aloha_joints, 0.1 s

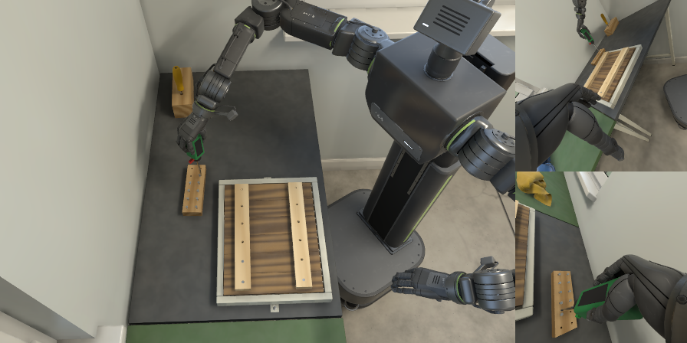R joints 101 66 -113 100 70 -40 31, 580 -317 988, 7 -2 -100, 97 24 7, 36, tips 7 3 104, 19 51 108, 2 54 109, -13 55 104, -29 46 93. L joints 115 108 -113 128 109 -67 -43, 332 341 1018, 0 0 -100, -50 87 0, 81, tips 13 10 103, 18 -89 104, 3 -90 105, -11 -90 102, -24 -88 86. Torso joints 747. Base. Camera 808 406 1993, -28 -46 -84, -85 53 0
[2.016, 1.890, -1.967, 2.237, 1.906, -1.176, -0.743, 1.00, 0.013, 0.010, 0.103, 0.018, -0.089, 0.104, 0.003, -0.090, 0.105, -0.011, -0.090, 0.102, -0.024, -0.088, 0.086, 1.766, 1.147, -1.969, 1.744, 1.225, -0.701, 0.533, 0.45, 0.007, 0.003, 0.104, 0.019, 0.051, 0.108, 0.002, 0.054, 0.109, -0.013, 0.055, 0.104, -0.029, 0.046, 0.093, 0.747, 0.000, 0.000, 0.000]

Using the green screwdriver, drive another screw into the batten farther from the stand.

[2.016, 1.891, -1.967, 2.237, 1.906, -1.176, -0.744, 1.00, 0.013, 0.010, 0.103, 0.018, -0.089, 0.104, 0.003, -0.090, 0.105, -0.011, -0.090, 0.102, -0.024, -0.088, 0.086, 1.776, 1.116, -1.975, 1.745, 1.174, -0.758, 0.560, 0.27, 0.000, 0.023, 0.100, 0.017, 0.041, 0.105, 0.003, 0.046, 0.106, -0.012, 0.046, 0.101, -0.024, 0.044, 0.093, 0.747, 0.000, 0.000, 0.000]
